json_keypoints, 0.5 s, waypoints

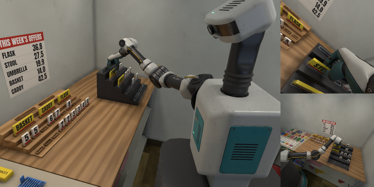R 482 -722 201, 5 -7 -100, 98 -18 6, 3, tips 15 36 124, 24 54 126, 6 54 126, -10 42 56, -22 41 51. Base. Camera 271 434 619, 1 -90 -44, -99 -5 9
{"arm": {"points": [476.3, -713.1, 320.4, 470.4, -719.8, 200.1, 493.4, -724.0, 201.5], "thumb": [15.1, 35.6, 124.3], "index": [23.9, 53.9, 125.9], "middle": [6.3, 54.2, 125.6], "ring": [-9.7, 42.4, 56.1], "little": [-21.7, 41.0, 51.2]}, "base": [0.0, 0.0, 0.000]}

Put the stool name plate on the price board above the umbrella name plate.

{"arm": {"points": [475.6, -713.1, 322.5, 466.0, -719.3, 202.1, 496.4, -724.9, 203.9], "thumb": [14.9, 30.9, 124.3], "index": [24.1, 58.6, 125.6], "middle": [6.5, 58.7, 125.5], "ring": [-9.9, 41.8, 56.2], "little": [-21.9, 40.5, 51.1]}, "base": [-0.1, 0.0, 0.000]}
